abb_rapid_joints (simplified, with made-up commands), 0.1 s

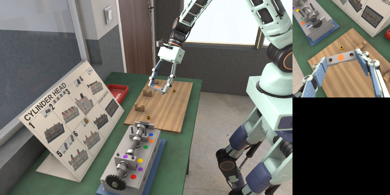R joints 1 30 -39 118 70 61 46, 495 -107 151, 41 45 -80, 75 -67 0, 71. Torso joints 396. Base. Camera 532 778 688, 2 -83 -56, -100 1 -6
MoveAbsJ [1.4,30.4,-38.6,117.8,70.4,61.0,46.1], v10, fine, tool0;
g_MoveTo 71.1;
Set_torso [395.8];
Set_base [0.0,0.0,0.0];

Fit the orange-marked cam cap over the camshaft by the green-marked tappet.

MoveAbsJ [-3.2,28.9,-36.6,116.5,68.5,59.9,49.5], v300, fine, tool0;
g_MoveTo 61.3;
Set_base [-0.1,0.0,0.0];
